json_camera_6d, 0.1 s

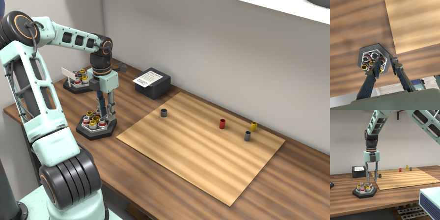R -215 11 1340, 0 80 61, 77 39 -50, 33. Base. Camera 907, 1 -80 -60
{"arm": {"position": [-0.215, 0.011, 1.340], "rotation": [0.637, -0.465, 0.615, 0.771, 0.389, -0.504], "gripper": 0.033}, "base": [0.000, 0.000, 0.000]}

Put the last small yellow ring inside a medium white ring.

{"arm": {"position": [-0.165, 0.009, 1.338], "rotation": [0.643, -0.475, 0.600, 0.766, 0.391, -0.511], "gripper": 0.033}, "base": [0.000, 0.000, 0.000]}
